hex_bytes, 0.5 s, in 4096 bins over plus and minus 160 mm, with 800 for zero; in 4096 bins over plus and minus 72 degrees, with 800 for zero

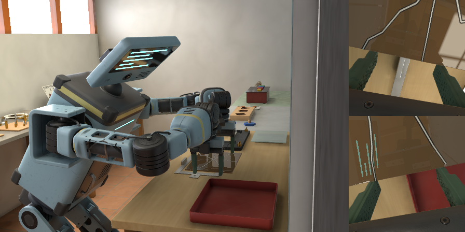R 98 454 1301, 0 100 4, 95 1 -30, 80. L 173 453 1540, -1 100 -3, -95 0 30, 80. Base. Camera 533, -1 19 98, 100 4 0

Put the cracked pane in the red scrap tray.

370ABE7CD7F88007FE462C9154287E8038007F1462800800800
